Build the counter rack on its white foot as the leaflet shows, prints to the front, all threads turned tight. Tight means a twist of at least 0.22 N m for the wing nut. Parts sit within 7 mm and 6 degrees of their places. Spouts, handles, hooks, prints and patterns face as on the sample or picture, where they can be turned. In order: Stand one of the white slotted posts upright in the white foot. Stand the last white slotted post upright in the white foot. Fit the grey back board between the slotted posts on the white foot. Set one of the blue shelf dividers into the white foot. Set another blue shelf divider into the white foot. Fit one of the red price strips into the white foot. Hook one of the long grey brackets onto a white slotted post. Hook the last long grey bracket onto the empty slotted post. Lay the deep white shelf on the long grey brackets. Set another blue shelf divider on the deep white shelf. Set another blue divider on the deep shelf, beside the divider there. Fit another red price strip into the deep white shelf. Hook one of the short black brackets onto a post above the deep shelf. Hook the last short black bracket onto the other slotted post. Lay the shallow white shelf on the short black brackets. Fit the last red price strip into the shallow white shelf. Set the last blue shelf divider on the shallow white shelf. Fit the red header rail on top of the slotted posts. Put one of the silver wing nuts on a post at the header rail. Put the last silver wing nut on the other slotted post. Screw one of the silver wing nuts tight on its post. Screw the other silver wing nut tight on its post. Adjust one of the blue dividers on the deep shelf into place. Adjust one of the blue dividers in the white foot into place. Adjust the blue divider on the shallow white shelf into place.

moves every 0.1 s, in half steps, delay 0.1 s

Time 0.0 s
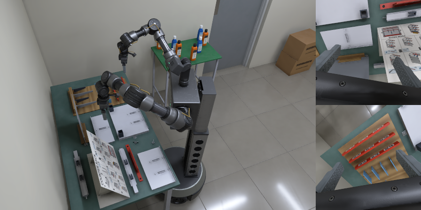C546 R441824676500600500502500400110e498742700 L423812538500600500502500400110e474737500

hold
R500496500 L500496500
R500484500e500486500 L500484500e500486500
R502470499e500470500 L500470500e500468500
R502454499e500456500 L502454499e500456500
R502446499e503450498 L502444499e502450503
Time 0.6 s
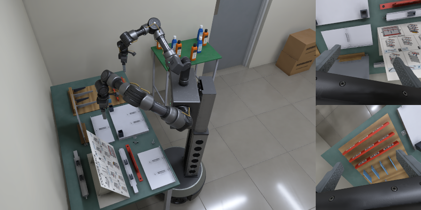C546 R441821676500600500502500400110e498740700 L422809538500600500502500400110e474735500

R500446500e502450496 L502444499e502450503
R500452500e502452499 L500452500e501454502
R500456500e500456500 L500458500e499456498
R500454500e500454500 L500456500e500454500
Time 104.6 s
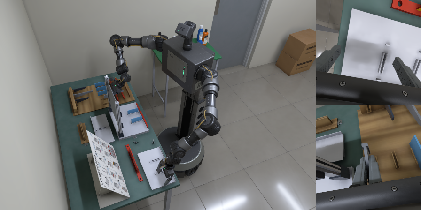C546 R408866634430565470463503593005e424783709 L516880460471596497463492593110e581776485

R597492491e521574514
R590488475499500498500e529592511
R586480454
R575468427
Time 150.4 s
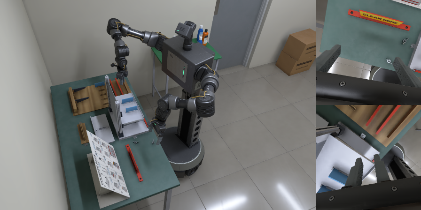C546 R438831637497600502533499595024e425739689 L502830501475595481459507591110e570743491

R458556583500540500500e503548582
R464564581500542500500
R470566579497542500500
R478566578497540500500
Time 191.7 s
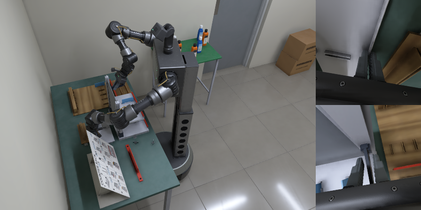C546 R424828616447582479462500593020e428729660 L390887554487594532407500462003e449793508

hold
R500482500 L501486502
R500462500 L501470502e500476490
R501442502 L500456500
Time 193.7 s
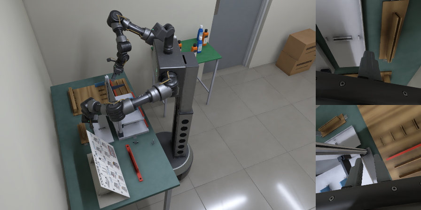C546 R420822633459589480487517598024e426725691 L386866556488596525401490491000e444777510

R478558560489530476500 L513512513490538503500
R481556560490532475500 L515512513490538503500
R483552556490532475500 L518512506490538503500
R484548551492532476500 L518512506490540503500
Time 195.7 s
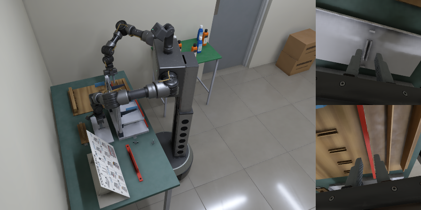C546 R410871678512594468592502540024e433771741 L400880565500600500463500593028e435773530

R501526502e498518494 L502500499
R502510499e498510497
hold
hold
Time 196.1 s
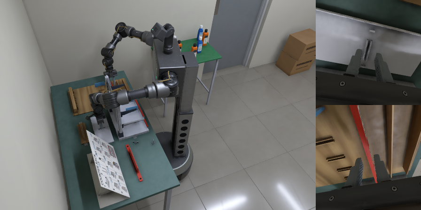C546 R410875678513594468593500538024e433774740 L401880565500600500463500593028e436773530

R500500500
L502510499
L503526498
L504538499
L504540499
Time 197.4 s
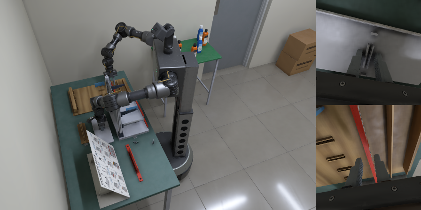C546 R410875678513594468593500538024e433774740 L401888565500600500464500593019e436780531

hold
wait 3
L500486500
L500472500
L500460500
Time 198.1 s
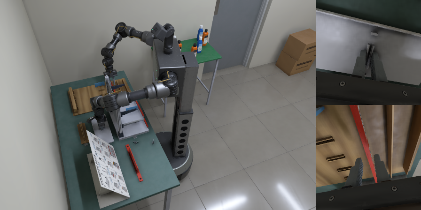C546 R410875678513594468593500538024e433774740 L401888565500600500464500593012e436779531

L500452500
L498434497498504501500
Re499500498 L491412495497512502500e501430489
L485396491495522504500e503414490
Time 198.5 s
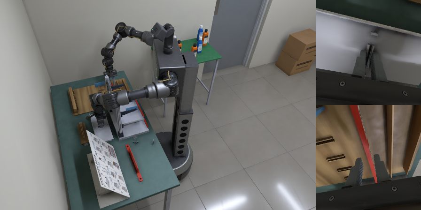C546 R410875678513594468593500538024e433774740 L401878564500600500465500594012e436773529

L480388488497530505500e507412492
L478392484495536506500e511412494
L478402484492538506500
L478410484491540507500
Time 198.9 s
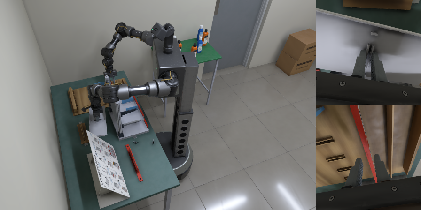C546 R410875678513594468593500538024e433774740 L397857562496600497483502599012e437756527

L477414487491540507500
L480420488492538506500
L483424488492538506500
L483426488491538507500
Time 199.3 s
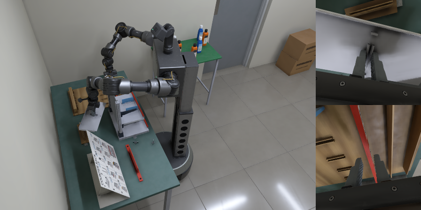C546 R410875678513594468593500538024e433774740 L393840559490599493511508599012e440742527

L483426488488538507500
L484426490488540507500e516460498
L487428493489538506500
L488428491489538506500
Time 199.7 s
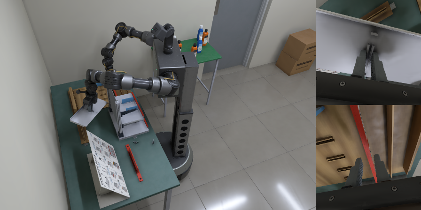C546 R410875678513594468593500538024e433774740 L389826557483598489537516592012e443732527

L491428492487538505500
L495426494487538505500
L498424497487538505500
L499422498487538505500
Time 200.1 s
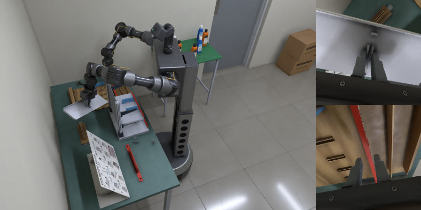C546 R410875678513594468593500538024e433774740 L387812555476596487559525577012e448723527

L503420500485538507500
L508420501485536507500
L515416503485536507500
L525410509484536505500e551438506
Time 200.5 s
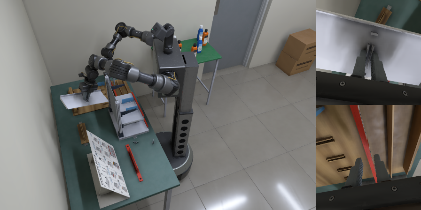C546 R410875678513594468593500538024e433774740 L387797555469594484575535556012e454713528

L532404515484536505500e557434511
L544400521482536504500e564434511
L557400527484536502500e567438508
L567408531486532501500e569440510
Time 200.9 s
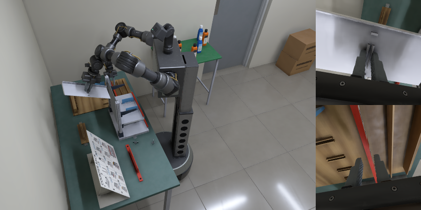C546 R410875678513594468593500538024e433774740 L393778558461591483585542530012e465701529

L575416535486528498500e569444514
L585428540488528494500e566450517
L591442545490528490500e565458518
L599460549489528486500
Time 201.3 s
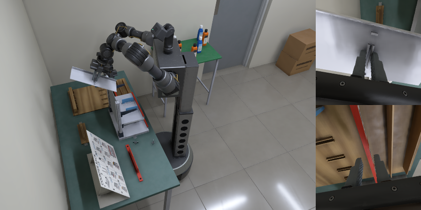C546 R410875678513594468593500538024e433774740 L410760566459590483590542504012e482687533

L603478551489528483500
L599502549491530479500
L590522547493532478500
L576540539494534477500
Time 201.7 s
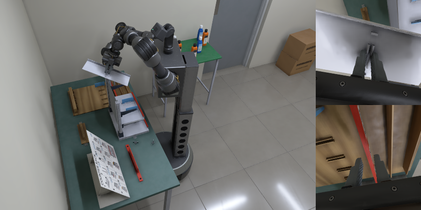C546 R410875678513594468593500538024e433774740 L428757574465592484593533485012e489684535

L565550535494534477500
L557558531497534477500e478508502
L551562529498534478500
L547566527500536480500
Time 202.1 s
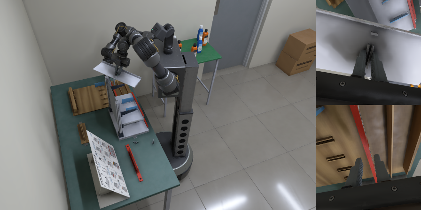C546 R410875678513594468593500538024e433774740 L441766582476596487591518462012e487684535

L541568524499536483500
L537572522501538482500
L533572520501538482500
L529574518502538483500e449532507
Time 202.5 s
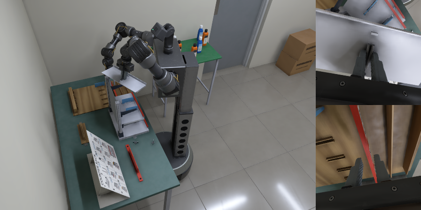C546 R410875678513594468593500538024e433774740 L450780587485598491580507440012e479688536

L526576517503538485500e449536509
L522578516505538486500e443542509
L520578512505538486500e436550509
L509580508506538488500e435556508
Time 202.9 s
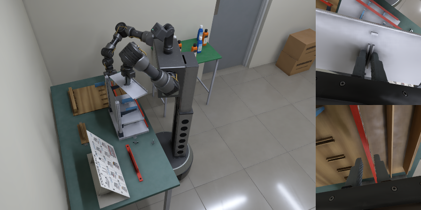C546 R410875678513594468593500538024e433774740 L455795590494600495561500421012e467696537

L497580502507536489500e438564502
L474568493504526492500e449558494
L455548484502516496500e465548484
L448528479e480534480
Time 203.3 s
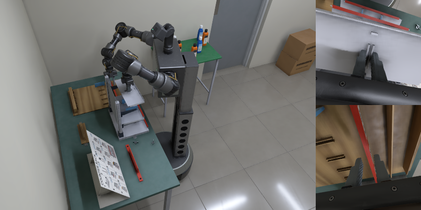C546 R410875678513594468593500538024e433774740 L454811591501600500540499409012e455708538

L457516480e488522481
L475506487500500500500e496510488
Le499502496
hold
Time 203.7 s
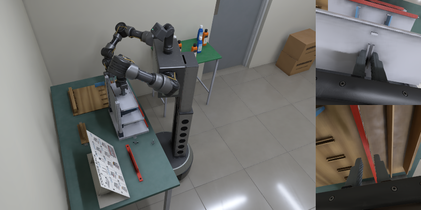C546 R410875678513594468593500538024e433774740 L446816587502600500538499407012e452713535

L501496502
hold
hold
L500498500
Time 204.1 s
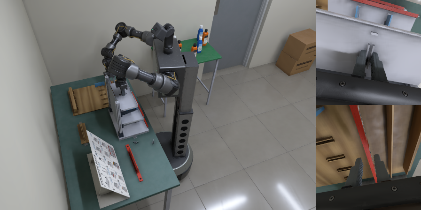C546 R410875678513594468593500538024e433774740 L445816587501600500537499407012e452713535

L500502500502500499500
L500506500505500496500
L499510498
L499510498
L500510500
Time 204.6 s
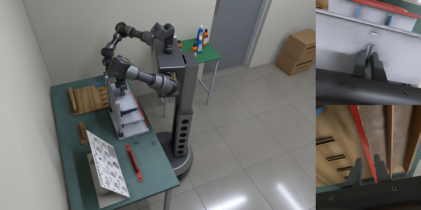C546 R410875678513594468593500538024e433774740 L445817587503600502538500407012e451715533

L500510500
L503510500
L502510499
L502510499500500503500
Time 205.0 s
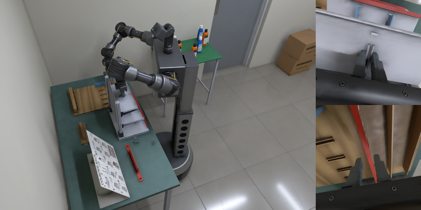C546 R410875678513594468593500538024e433774740 L445820587503600502538500407012e450717533

L500510500498500507500
L501506502
L501502502
hold
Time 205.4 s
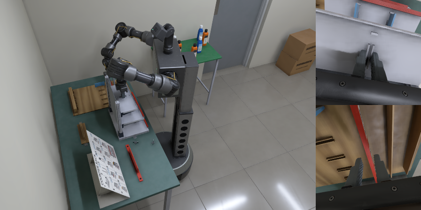C546 R410875678513594468593500538024e433774740 L445822587500600500538500407012e449717535

hold
hold
L498500497
L495500497
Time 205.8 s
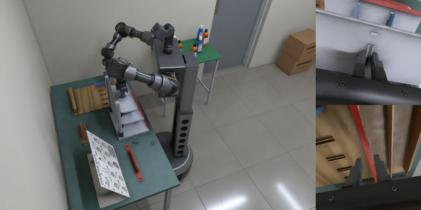C546 R410875678513594468593500538024e433774740 L445822587500600500537501407012e449717535

L495500497
hold
L499498498
hold
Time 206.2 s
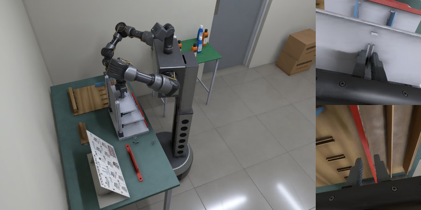C546 R410875678513594468593500538024e433774740 L444822586500600501537501407012e449718534

hold
R502516496 L500500500500500500514
R503532495500502503500
R503542495
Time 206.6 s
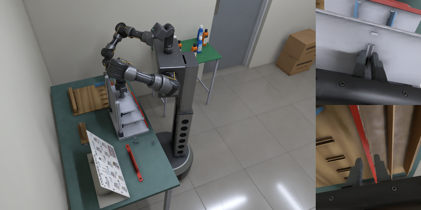C546 R410878678513594468593500537024e433776739 L444822586500600501538501407015e449718534

R502536499
R500522500500500500500
L502500499
R500500500
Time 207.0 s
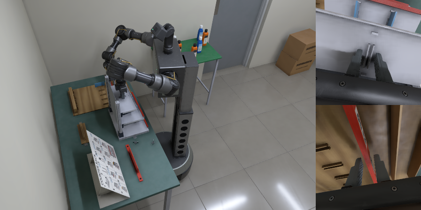C546 R410883678512594468593501537024e433779738 L444822586500600501538501407026e449718534

R502500499500500500476
hold
R500500500
hold
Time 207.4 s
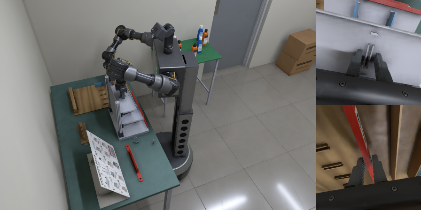C546 R410883677512594468593501537011e432779738 L444822586500600501538501407026e449718534

hold
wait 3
R500480500 L500490500
R500460500 L500478500
R500446500e503460510 L500464500
